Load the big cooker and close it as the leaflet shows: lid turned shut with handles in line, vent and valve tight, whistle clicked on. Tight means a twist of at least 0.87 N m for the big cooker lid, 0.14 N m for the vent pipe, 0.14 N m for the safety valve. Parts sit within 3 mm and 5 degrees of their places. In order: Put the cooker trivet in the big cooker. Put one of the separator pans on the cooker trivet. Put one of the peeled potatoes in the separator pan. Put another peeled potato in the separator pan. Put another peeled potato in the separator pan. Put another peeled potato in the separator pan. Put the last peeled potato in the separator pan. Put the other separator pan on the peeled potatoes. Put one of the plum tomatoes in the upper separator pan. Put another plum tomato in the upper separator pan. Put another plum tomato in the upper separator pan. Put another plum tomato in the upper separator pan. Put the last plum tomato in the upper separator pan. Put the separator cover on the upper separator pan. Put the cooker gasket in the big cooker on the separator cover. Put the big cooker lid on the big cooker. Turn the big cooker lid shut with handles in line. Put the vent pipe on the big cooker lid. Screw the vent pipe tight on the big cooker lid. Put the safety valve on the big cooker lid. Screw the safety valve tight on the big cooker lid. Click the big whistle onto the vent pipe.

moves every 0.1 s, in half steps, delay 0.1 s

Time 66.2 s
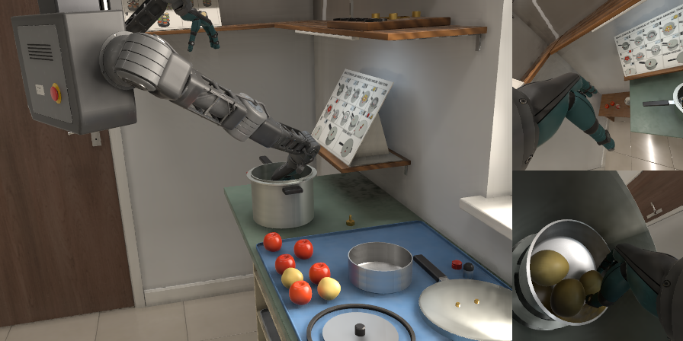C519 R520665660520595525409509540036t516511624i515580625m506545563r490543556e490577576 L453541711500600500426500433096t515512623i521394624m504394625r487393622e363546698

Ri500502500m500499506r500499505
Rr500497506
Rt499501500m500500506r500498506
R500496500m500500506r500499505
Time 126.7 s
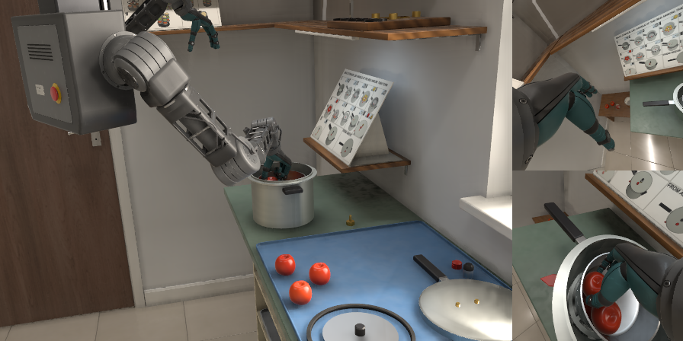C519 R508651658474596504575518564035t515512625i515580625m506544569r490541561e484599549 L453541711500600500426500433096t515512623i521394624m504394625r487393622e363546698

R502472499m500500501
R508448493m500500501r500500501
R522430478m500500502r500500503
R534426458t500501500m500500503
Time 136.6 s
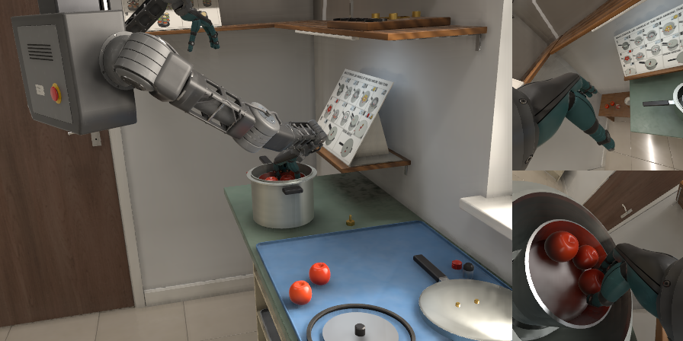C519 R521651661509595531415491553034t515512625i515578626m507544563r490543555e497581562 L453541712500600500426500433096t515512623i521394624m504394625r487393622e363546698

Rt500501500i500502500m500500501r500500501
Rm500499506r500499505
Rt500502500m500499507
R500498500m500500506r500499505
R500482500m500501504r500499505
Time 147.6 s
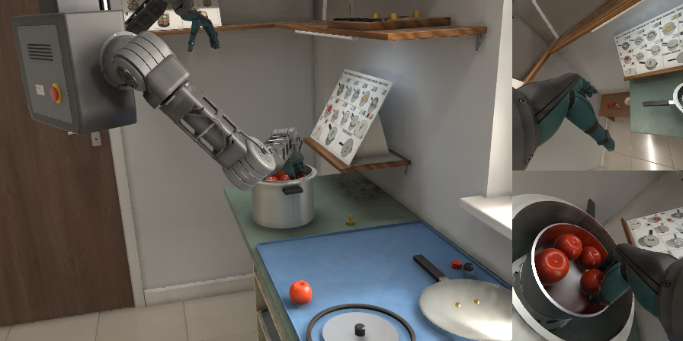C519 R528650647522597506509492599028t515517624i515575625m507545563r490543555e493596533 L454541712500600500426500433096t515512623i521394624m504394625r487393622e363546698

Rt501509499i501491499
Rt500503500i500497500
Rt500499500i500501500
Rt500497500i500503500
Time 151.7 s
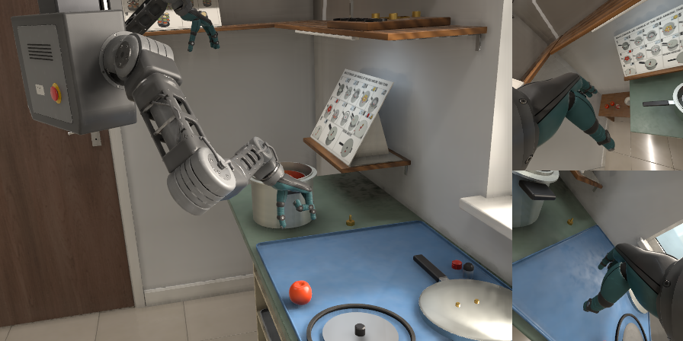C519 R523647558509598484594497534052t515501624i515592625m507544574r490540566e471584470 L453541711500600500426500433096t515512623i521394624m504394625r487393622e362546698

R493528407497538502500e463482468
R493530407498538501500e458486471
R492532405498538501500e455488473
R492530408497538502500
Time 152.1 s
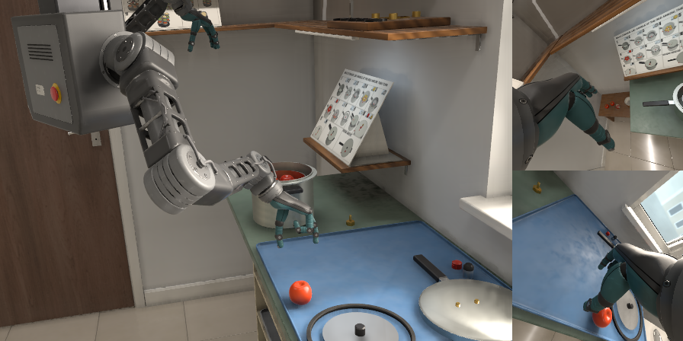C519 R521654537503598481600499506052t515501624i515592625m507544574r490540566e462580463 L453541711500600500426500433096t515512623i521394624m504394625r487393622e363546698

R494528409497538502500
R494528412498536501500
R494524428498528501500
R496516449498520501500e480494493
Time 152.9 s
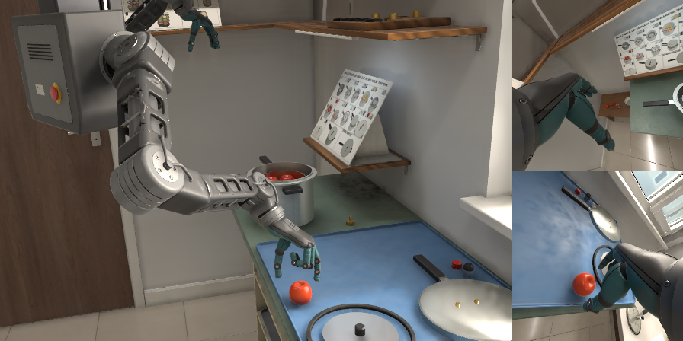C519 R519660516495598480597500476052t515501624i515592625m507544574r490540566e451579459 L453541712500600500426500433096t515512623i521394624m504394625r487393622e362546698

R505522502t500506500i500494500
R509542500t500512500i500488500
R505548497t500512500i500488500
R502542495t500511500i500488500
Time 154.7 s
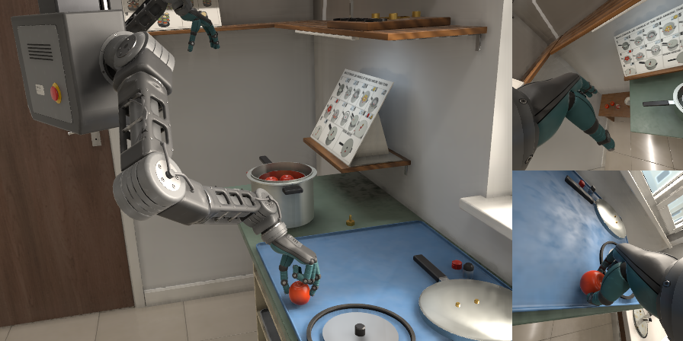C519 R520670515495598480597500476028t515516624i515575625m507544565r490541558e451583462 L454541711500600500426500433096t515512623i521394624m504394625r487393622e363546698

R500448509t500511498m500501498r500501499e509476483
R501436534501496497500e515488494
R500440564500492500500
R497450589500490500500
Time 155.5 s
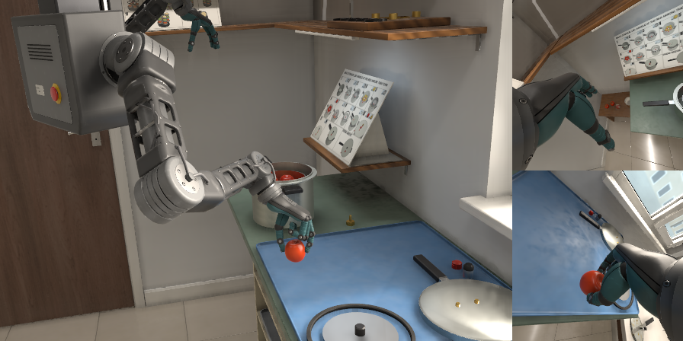C519 R519650541497598480599500485029t515516624i515575625m507545563r490542556e462591472 L453541711499600500426500433096t515512623i521394624m504394625r487393622e363546698

R497460605500488500500e541542573
R499460604500490500500e536542581
R497460605501490502500e533540587
R496460603501490502500
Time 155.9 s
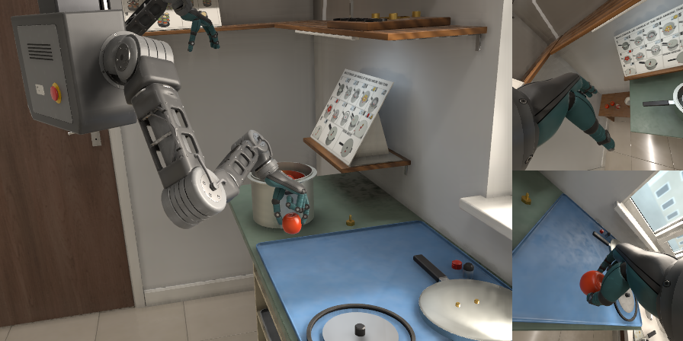C519 R519642564499598479600499493029t515516624i515575625m507545563r490542556e470600490 L453541712499600500426500433096t515512623i521394624m504394625r487393622e362546698

R498460602500488500500
R497460605500488500500
R497460605500490500500
R497460605503490501500
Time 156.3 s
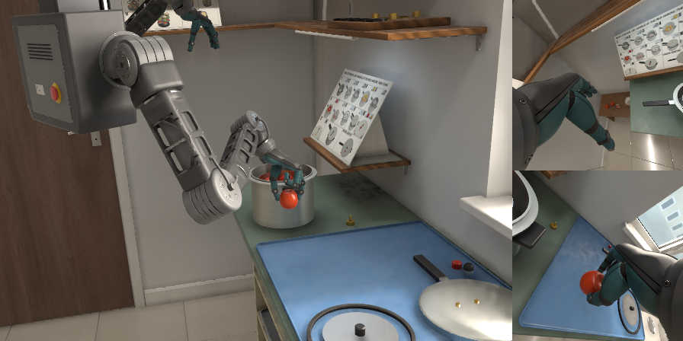C519 R518634584500598479600500501029t515516624i515575625m507545563r490542556e475605505 L453541711499600500426500433096t515512623i521394624m504394625r487393622e362546698

R497460605503488501500
R498460602500488500500
R499462604500490500500e524486599
R497468605500490500500
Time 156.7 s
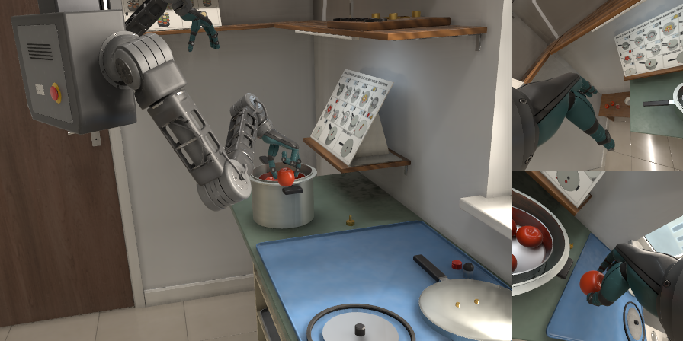C519 R518624609502598479600500510029t515516624i515575625m507545563r490542556e481605533 L453541711499600500426500433096t515512623i521394624m504394625r487393622e362546698

R497478605502490499500
R496504606502490499500
R496530599500490500500t499511498i502489498r500501499
R499552576500490500500
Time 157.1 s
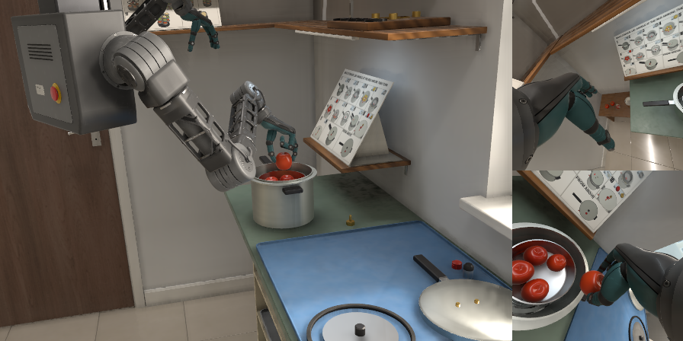C519 R517621629504598479599500516029t515516624i515575625m507545563r490542556e481601548 L454541712499600500426500432096t515512623i521394624m504394625r487393622e363546698

R504562551503492501500
R502562520
R502550499
R502530492
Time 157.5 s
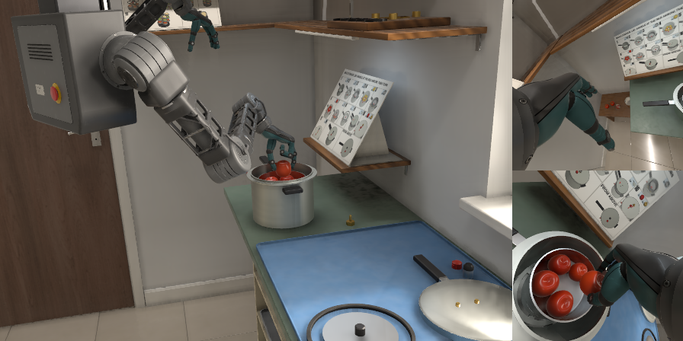C519 R517633641504598479598500522029t514516624i516575625m507545563r490543555e478600556 L454541712499600500426500433096t515512623i521394624m504394625r487393622e363546698

hold
hold
hold
R505520493t502511499
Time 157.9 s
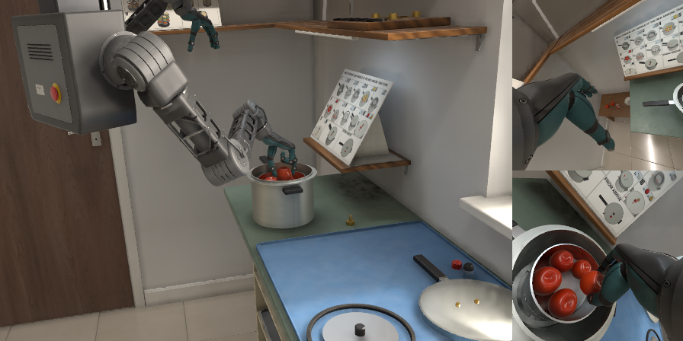C519 R518637640504598480598500521029t514516624i516575625m507545563r490543555e478601554 L454541712500600500426500433096t515512623i521394624m504394625r487393622e363546698

R507538487
R506548485e502506483
R503548489
R503542494
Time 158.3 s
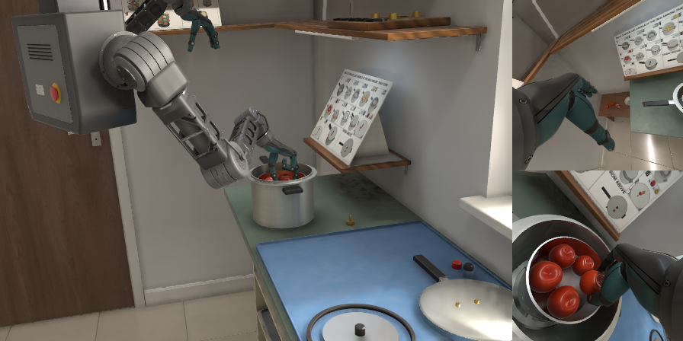C519 R519645638504598480598500521029t515516624i516575625m507545563r490543555e478603551 L453541711499600500426500433096t515512623i521394624m504394625r487393622e363546698

R499530498
R498514501
R500504500
hold
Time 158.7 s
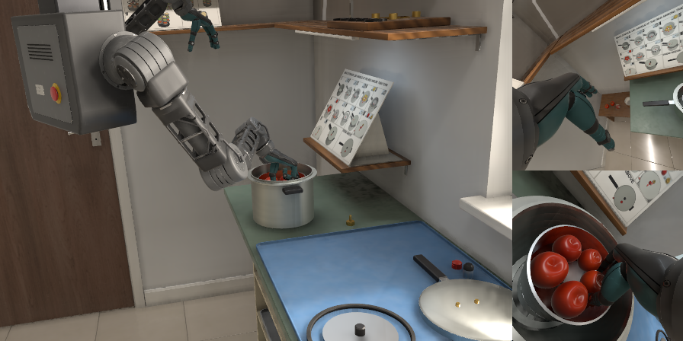C519 R519650638504598480598500522029t515516624i516575625m507545563r490543555e477603551 L453541711500600500426500433096t515512623i521394624m504394625r487393622e363546698

hold
Rt500506499i500495499
Rt500501500i500499500
Rt500498500i500502500
Rt500496500i500504500
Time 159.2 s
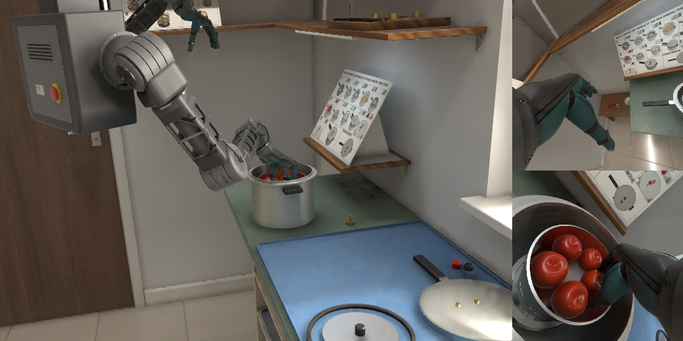C519 R519650638504598480598500522031t515514624i515576625m507545563r490543555e477603551 L453541711500600500426500433096t515512623i521394624m504394625r487393622e363546698

hold
hold
hold
hold
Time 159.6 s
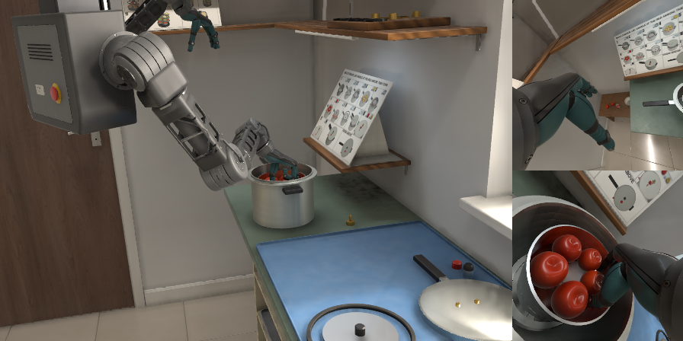C519 R519650638504598480598500522035t515512624i515579625m507545563r490543555e477603551 L454541711500600500426500433096t515512623i521394624m504394625r487393622e363546698

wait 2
R501486502
R500460504
R499436510i500501500m500499504r500499503
R495422516t500501500m500498507r500499505
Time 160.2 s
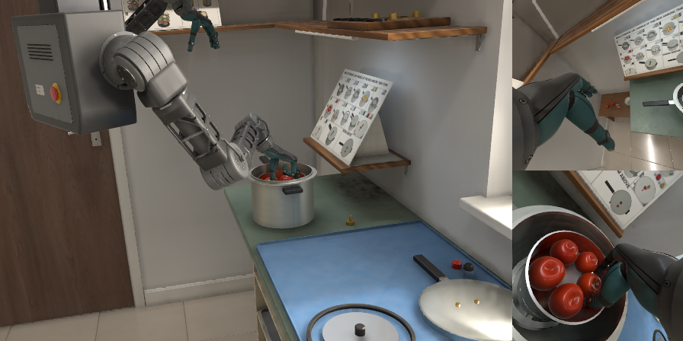C519 R519645638504598480598500522035t515512624i515579625m507545563r490543555e477603551 L453541711500600500426500433096t515512623i521394624m504394625r487393622e363546698

R494428510i500502500m500498507r500499505
R498450488m500500506r500499505
R502474476m500501504r500499505
R502492483m500501503r500499504
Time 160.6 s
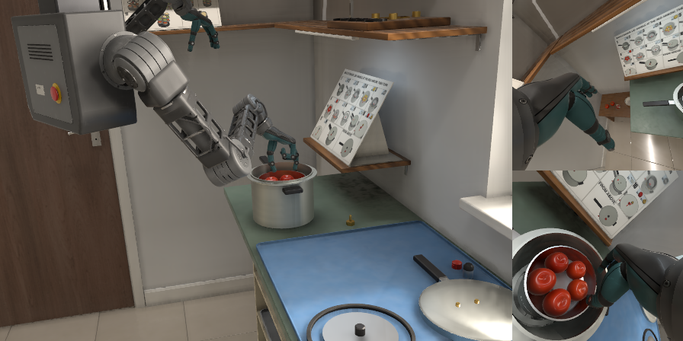C519 R518631637504598480598500521035t515512624i515581625m507543572r490541563e479601552 L454541711500600500426500433096t515512623i521394624m504394625r487393622e363546698

Rr500499503
hold
R500500500
R502496487499502498500t500503500i500498500
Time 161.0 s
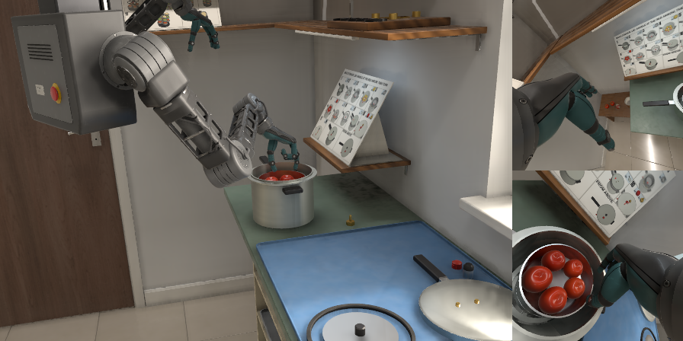C519 R518631637504598480598500521035t515512624i515581625m507544574r490540566e479601551 L453541711500600500426500433096t515512623i521394624m504394625r487393622e363546698

R507488464502504499500t500507500i500493500m500500499r500500499
R513488433502508499500t500502500i500498500m500500501r500500501e512510445
R518494410502512499500t500506500i500494500m500500499r500500499
R519504400504516500500t500499500i500501500m500500501r500500501
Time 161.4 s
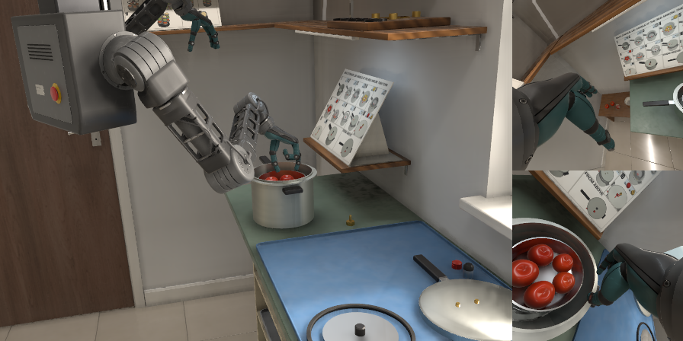C519 R521629624504598481599499516028t515517624i515577625m507544574r490540566e481604540 L454541711500600500426500433096t515512623i521394624m504394625r487393622e363546698

R520516397504516500500t500499500
R520522397502514499500i500502500
R520524397502514499500
R520524397503516501500e491496406
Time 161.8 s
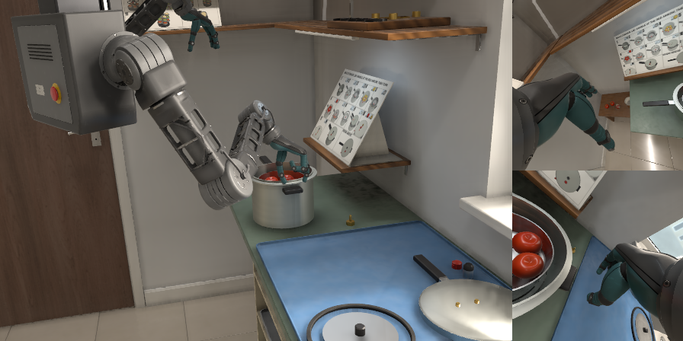C519 R525633602503599484600498505029t515516624i515577625m507544574r490540566e479606521 L454541712500600500426500433096t515512623i521394624m504394625r487393622e363546698

R520526397504516500500
R522524396503516498500
R520524397503514501500
R520524397503514501500
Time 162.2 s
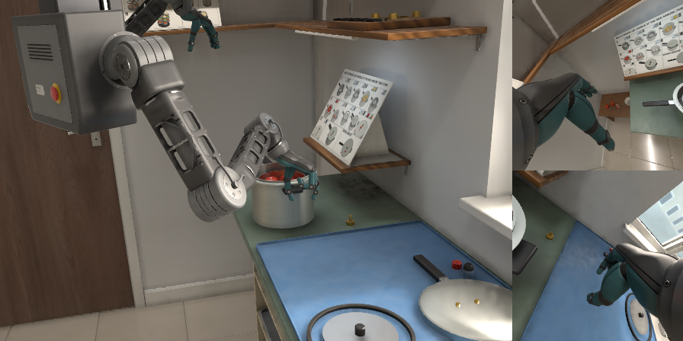C519 R529639579501599487600498493029t515516624i515577625m507544574r490540566e475603501 L453541712500600500426500433096t515512623i521394624m504394625r487393622e363546698

R520524397503516498500
R520524397503516498500e475468420
R520524397504514500500e475464422
R522524396503514498500e470464430
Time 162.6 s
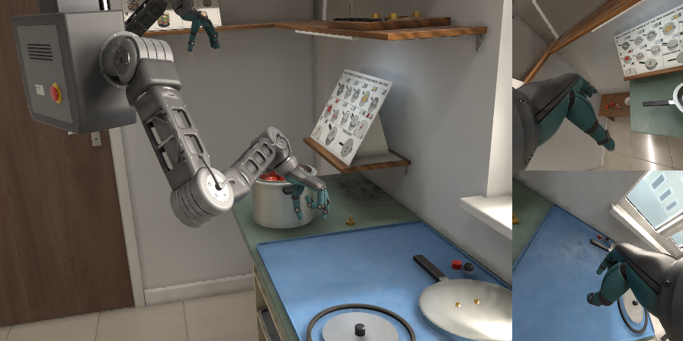C519 R534644557500599490598498482029t515516624i515577625m507544574r490540566e469597483 L454541712500600500426500433096t515512623i521394624m504394625r487393622e362546698

R520526397503516498500e467466438
R519524400504516500500
R521524399504514500500
R520524397502514499500
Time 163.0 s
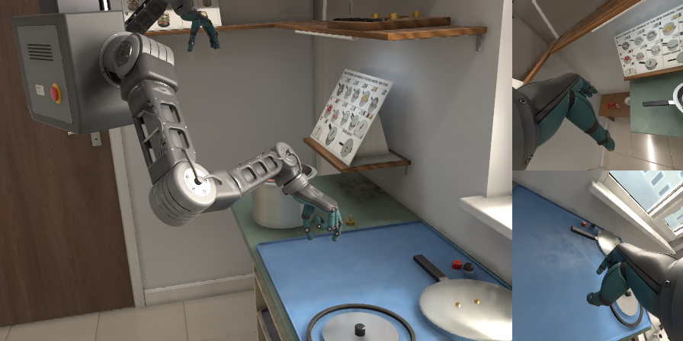C519 R538649535500600493596498471029t515516624i515577625m507544574r490540566e461590470 L454541711500600500426500433096t515512623i521394624m504394625r487393622e363546698

R520524397502516499500e463472463
R520524397503516498500e466472469
R522524396503514498500e466476473
R520526397503514498500e469482478
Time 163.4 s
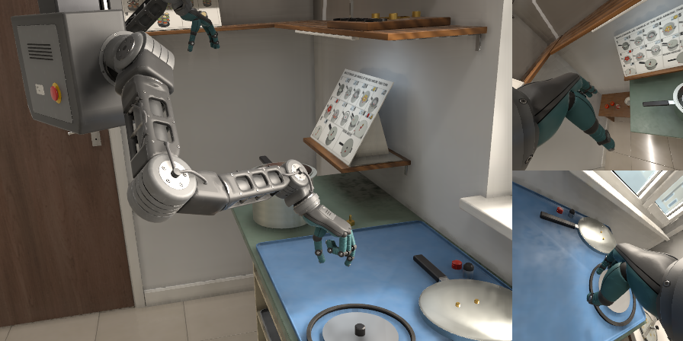C519 R542654515500600495592498462029t515516624i515577625m507544574r490540566e456585465 L454541711500600500426500433096t515512623i521394624m504394625r487393622e362546698

R520526397503516498500e474486483
R520524397503516498500e479488487
R520522397504514500500e485488490
R516520411503512501500e492492493
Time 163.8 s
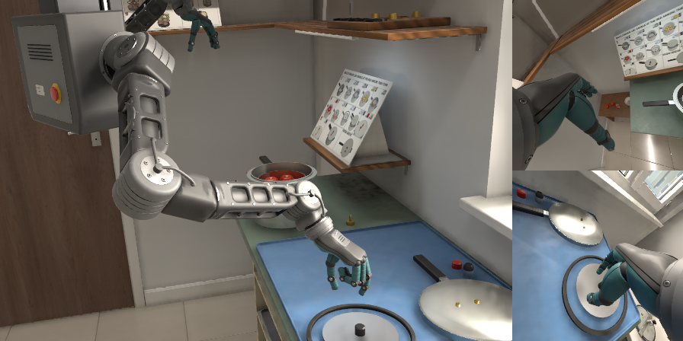C519 R546659493500600498587499452029t515516624i515577625m507544574r490540566e450581461 L453541711500600500426500433096t515512623i521394624m504394625r487393622e363546698

R513516433502510499500e495496496
R509510458501508497500e497498499
R504504482
hold
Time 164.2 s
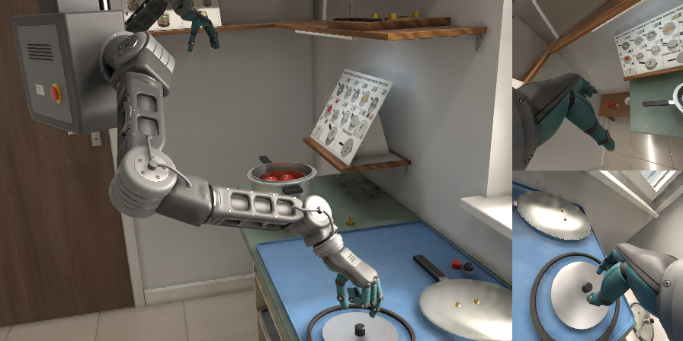C519 R548662480501600500584500446029t515516624i515577625m507544574r490540566e449580460 L454541711500600500426500433096t515512623i521394624m504394625r487393622e362546698

hold
hold
hold
R500524500t500506500i500495500
R502546499t500512500i500489500
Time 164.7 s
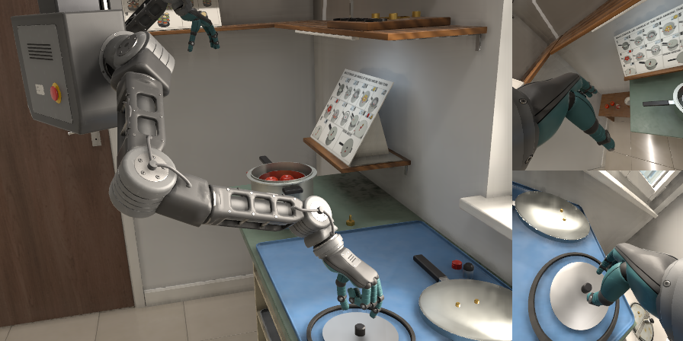C519 R549664480501600500584499446028t515517624i515576625m507544574r490540566e449581461 L454541711500600500426500433096t515512623i521394624m504394625r487393622e362546698

R500552500t500512500i500488500
R500542500t500511500i500489500
R500524500t500507500i500492500
R500510500t501503499i501495499m500500499r500500499
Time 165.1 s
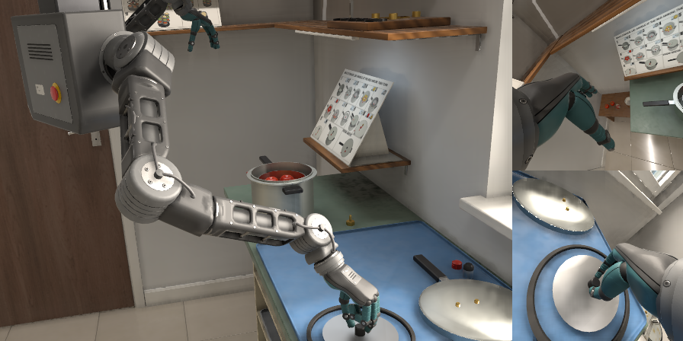C519 R549673480501600500584499446009t515530624i515564626m507544574r490540566e450585464 L454541711499600500426500433096t515512623i521394624m504394625r487393622e362546698

Rt501509497i502489496m500500497r500500497
Rt502517494i503482493
Rt502518494m500500497r500500497
Rt502519493i503481493m500500497r500500497
Rm500500497r500500497
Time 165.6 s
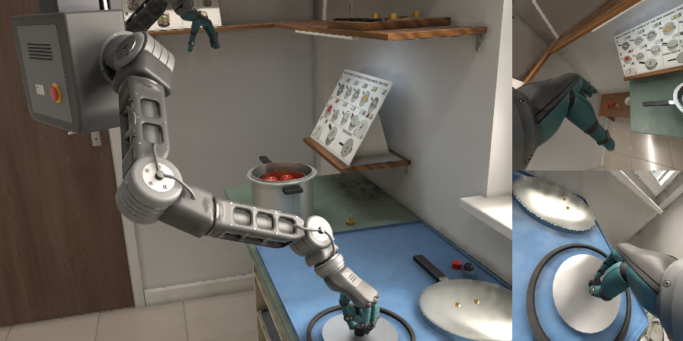C519 R549673480501600500584499446007t515531624i515562625m507544571r490540563e450585464 L454541711500600500426500433096t515512623i521394624m504394625r487393622e362546698

Rm500500497r500500497
Rm500500497r500501497
hold
Rm500500497r500501497
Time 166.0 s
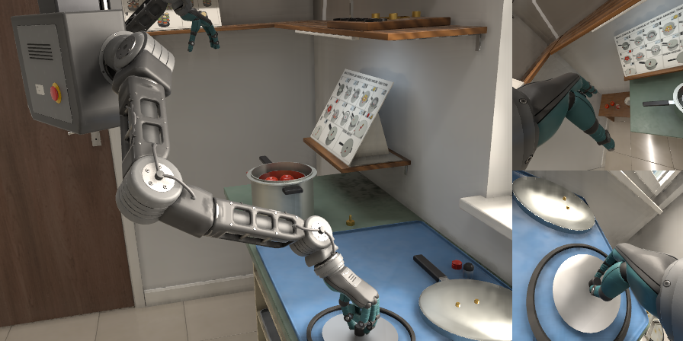C519 R549673480501600500584499446007t515532623i515562625m507544567r490541559e450585464 L454541711500600500426500433096t515512623i521394624m504394625r487393622e362546698

hold
Rm500500497r500501498
hold
hold
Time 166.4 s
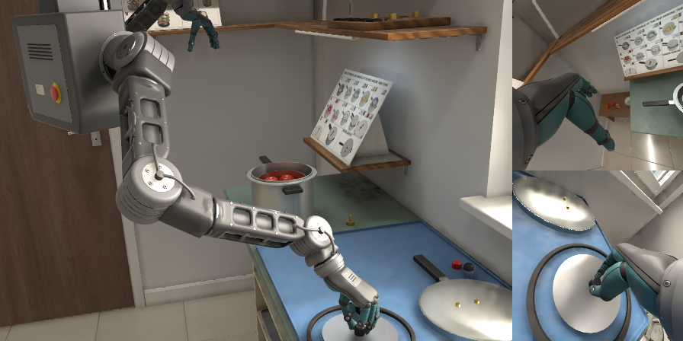C519 R549673480501600500584499446007t515532623i515562625m507544563r490542556e450585464 L454541711500600500426500433096t515512623i521394624m504394625r487393622e362546698

hold
R499498498
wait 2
R500500500
R499486503
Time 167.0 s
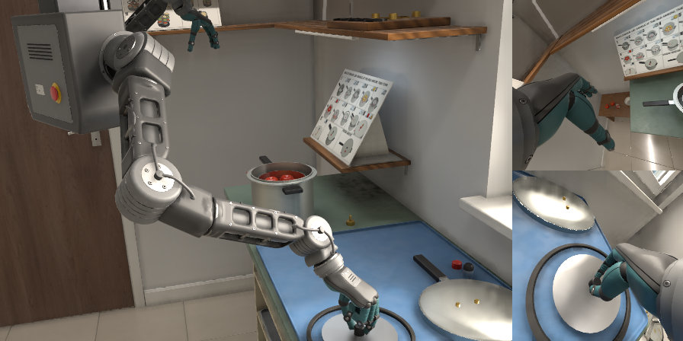C519 R548673480501600500584499446007t515531623i515562625m507544563r490542556e450585464 L453541712500600500426500433096t515512623i521394624m504394625r487393622e362546698

R498460505501498502500e501478481
R497438520501494502500e500468475
R495426544498490501500e497470479
R490422568500486500500e500476484
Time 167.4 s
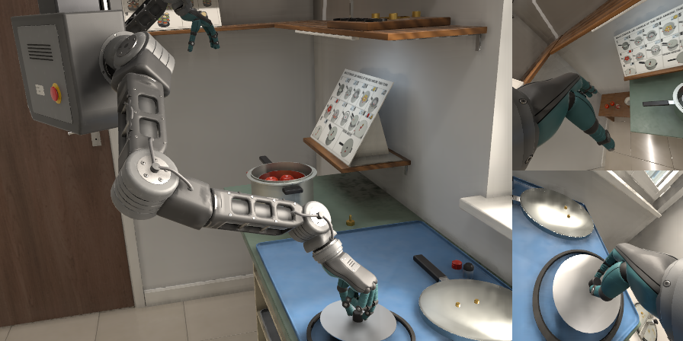C519 R548664482500600500586500448007t515532623i515562625m507544563r490542556e449581461 L454541711500600500426500433096t515512623i521394624m504394625r487393622e363546698

R489424578500484500500e504480486
R489424578500484500500e510482490
R491424578501482502500e516482491
R490426579501482502500e522484494
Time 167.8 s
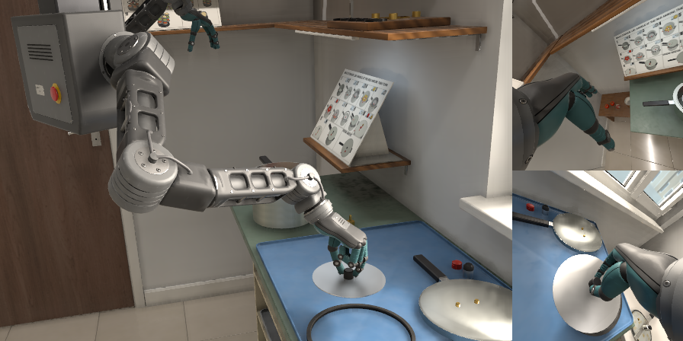C519 R545645501500600500592500460007t515532623i515562625m507544563r490542556e451576457 L453541712500600500426500433096t515512623i521394624m504394625r487393622e363546698

R489426578500482500500e526486497
R489424578500484500500e531488498
R489424578501484502500e540488502
R490426579501482502500e546488504
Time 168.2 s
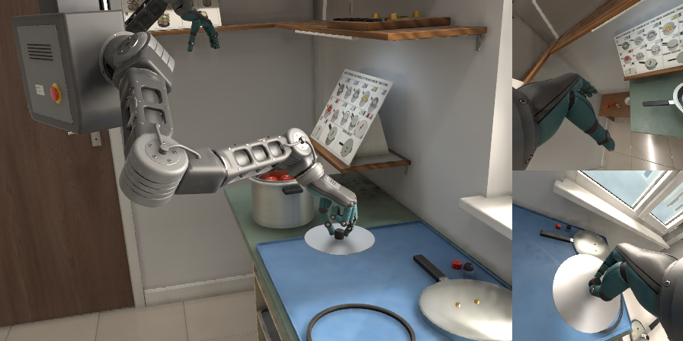C519 R543629518500600500596500472007t515532623i515562625m507544563r490542556e457573457 L453541711499600500426500433096t515512623i521394624m504394625r487393622e363546698

R490426579500482500500e553488509
R488432580500484500500e561488514
R488444585501484502500e568484519
R487462590501482502500e578478525
